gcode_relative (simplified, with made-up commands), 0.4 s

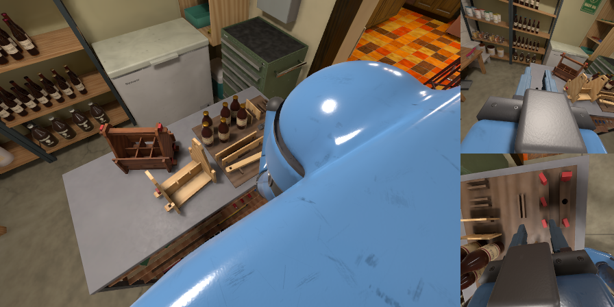R 344 -682 143, 3 -45 -89, -99 8 -8, 47. L 270 403 445, 96 -24 -13, -24 -97 5, 26. Base. Camera 78 -50 878, 37 -39 -84, -72 -69 0

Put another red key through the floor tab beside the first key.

T1 G91 G1 X-59.0 Y-58.9 Z-42.9 A0.7 B2.7 C-1.2 S47.4
